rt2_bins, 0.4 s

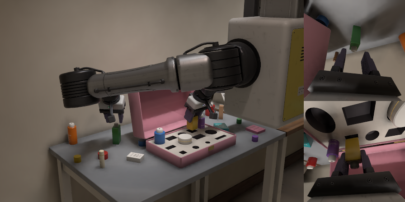R 417 -72 103, 44 0 -90, 0 100 0, 34. L 590 198 116, 30 -31 -90, 72 70 0, 43. Base. Camera -498 897 580, 74 -61 -29, -64 -77 -1

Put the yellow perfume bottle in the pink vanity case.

0 128 128 124 128 128 126 188 129 125 120 128 128 128 139 128 128 128
